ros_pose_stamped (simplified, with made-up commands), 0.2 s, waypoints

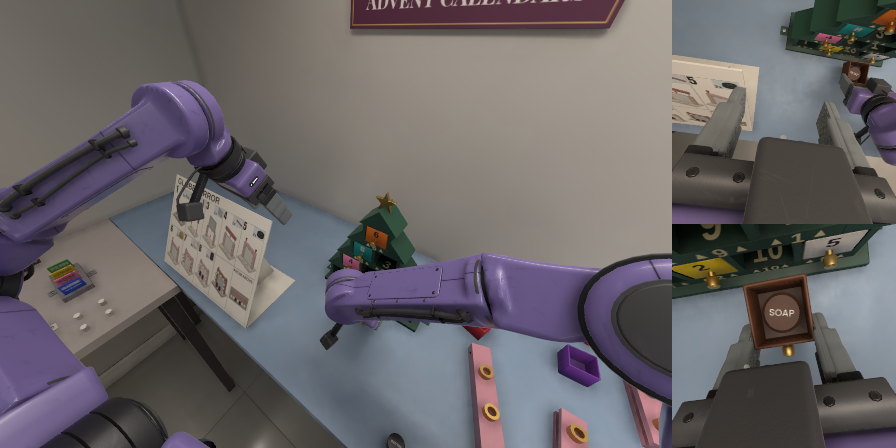R 465 86 925, 46 -11 -88, -22 -97 0, 53. L 439 299 1199, 45 -12 -88, -25 -97 0, 72. Base. Camera 130 33 1468, 72 30 -62, 38 -93 0
right_pose: {position: {x: 0.4646, y: 0.0859, z: 0.9253}, orientation: {x: 0.964, y: -0.109, z: 0.241, w: 0.029}}
right_gripper: {position: 0.0529}
left_pose: {position: {x: 0.4389, y: 0.2986, z: 1.1994}, orientation: {x: 0.962, y: -0.124, z: 0.240, w: 0.031}}
left_gripper: {position: 0.0721}
base: {forward: 0.0000, left: 0.0000, turn_left: 0.000}

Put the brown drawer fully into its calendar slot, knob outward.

right_pose: {position: {x: 0.4816, y: 0.0898, z: 0.9141}, orientation: {x: 0.962, y: -0.118, z: 0.243, w: 0.029}}
right_gripper: {position: 0.0505}
left_pose: {position: {x: 0.4391, y: 0.2982, z: 1.1996}, orientation: {x: 0.962, y: -0.124, z: 0.240, w: 0.031}}
base: {forward: -0.0001, left: 0.0000, turn_left: 0.000}
